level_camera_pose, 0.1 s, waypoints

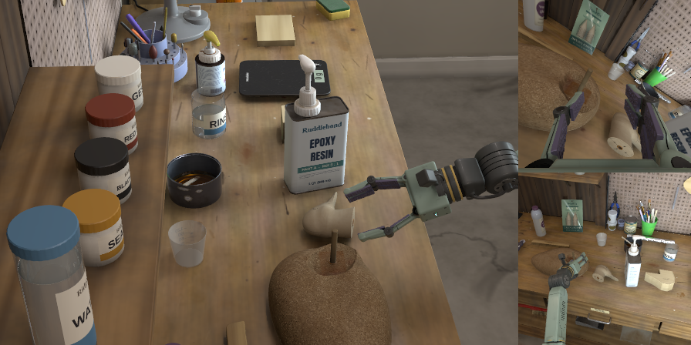R 175 946 1167, -93 37 -5, -24 -49 84, 67. Base. Camera 1980, 0 59 81, 100 0 0
R544736542407537495476451584067 B500500500

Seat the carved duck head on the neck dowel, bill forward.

R543736546415553495458438566073
